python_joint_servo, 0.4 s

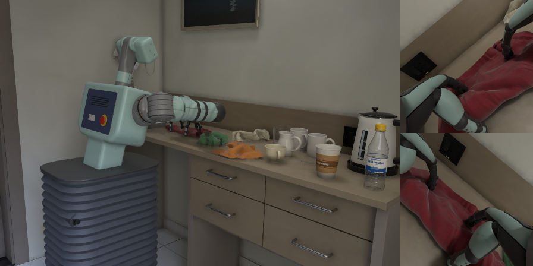R joints 94 26 -70 92 74 -98 120, 568 79 853, 1 16 -99, 100 -1 1, 71, tips 12 -1 104, 17 82 105, 3 84 105. L joints 69 72 -52 113 77 -76 85, 579 216 854, 0 -15 -99, -100 1 0, 71, tips 13 2 105, 17 -81 105, 4 -83 105. Torso joints 147. Base. Camera -797 -1386 1259, 68 70 -20, 72 -70 2
right.servo_j([1.635, 0.450, -1.217, 1.608, 1.289, -1.707, 2.093])
right.gripper.move(0.071)
right.move_thumb(0.012, -0.001, 0.104)
right.move_index(0.017, 0.082, 0.105)
right.move_middle(0.003, 0.084, 0.105)
left.servo_j([1.203, 1.253, -0.909, 1.970, 1.350, -1.320, 1.490])
left.gripper.move(0.071)
left.move_thumb(0.013, 0.002, 0.105)
left.move_index(0.017, -0.081, 0.105)
left.move_middle(0.004, -0.083, 0.105)
torso.move(0.147)
base.move(0.000, 0.000, 0.000)

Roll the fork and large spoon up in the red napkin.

right.servo_j([1.634, 0.450, -1.216, 1.606, 1.294, -1.705, 2.091])
right.gripper.move(0.056)
right.move_thumb(0.012, 0.008, 0.104)
right.move_index(0.017, 0.073, 0.105)
right.move_middle(0.004, 0.075, 0.105)
left.servo_j([1.205, 1.251, -0.910, 1.967, 1.353, -1.321, 1.488])
left.gripper.move(0.057)
left.move_thumb(0.013, -0.006, 0.105)
left.move_index(0.017, -0.074, 0.105)
left.move_middle(0.004, -0.074, 0.105)
